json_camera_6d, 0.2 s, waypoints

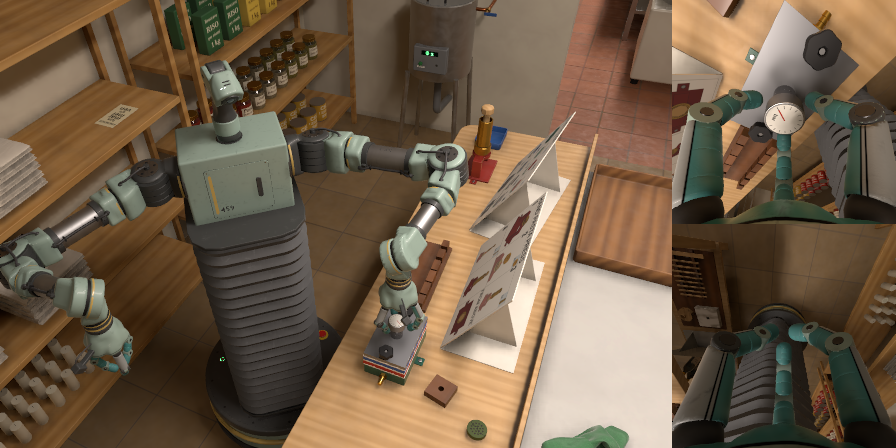R -493 325 1321, 5 74 67, -66 -48 58, 14, tips 0 -15 147, 13 8 147, -13 8 146. L 152 244 1433, 5 74 67, -80 44 -42, 52, tips 0 34 146, 30 -16 146, -30 -17 146. Base. Camera 1278, -5 -74 -67
{"right": {"position": [-0.493, 0.325, 1.321], "rotation": [-0.750, 0.471, -0.464, -0.659, -0.475, 0.583], "gripper": 0.014, "thumb": [0.000, -0.015, 0.147], "index": [0.013, 0.008, 0.147], "middle": [-0.013, 0.008, 0.146]}, "left": {"position": [0.152, 0.244, 1.433], "rotation": [0.603, 0.511, -0.612, -0.796, 0.435, -0.421], "gripper": 0.052, "thumb": [0.000, 0.034, 0.146], "index": [0.030, -0.016, 0.146], "middle": [-0.030, -0.017, 0.146]}, "base": [0.000, 0.000, 0.000]}

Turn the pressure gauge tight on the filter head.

{"right": {"position": [-0.493, 0.324, 1.320], "rotation": [-0.750, 0.470, -0.465, -0.659, -0.475, 0.583], "gripper": 0.014, "thumb": [0.000, -0.014, 0.147], "index": [0.013, 0.008, 0.147], "middle": [-0.013, 0.008, 0.146]}, "left": {"position": [0.152, 0.244, 1.434], "rotation": [0.974, 0.112, -0.197, -0.221, 0.662, -0.716], "gripper": 0.052, "thumb": [0.000, 0.034, 0.146], "index": [0.030, -0.017, 0.146], "middle": [-0.030, -0.017, 0.146]}, "base": [0.000, 0.000, 0.000]}
